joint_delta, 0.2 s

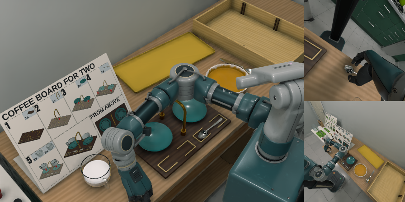R joints 89 3 -88 93 112 -86 -79, 368 157 44, 23 -3 -97, -95 20 -23, 38, tips 15 20 124, 24 73 125, 6 73 125, -10 40 66, -21 39 60. Torso joints 616. Base. Camera -22 625 1090, 40 -56 -72, -82 -57 -1

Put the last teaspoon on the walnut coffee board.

R491495491492493499492501t500499500i500501501m500500500r500500499l500499500 B500500500
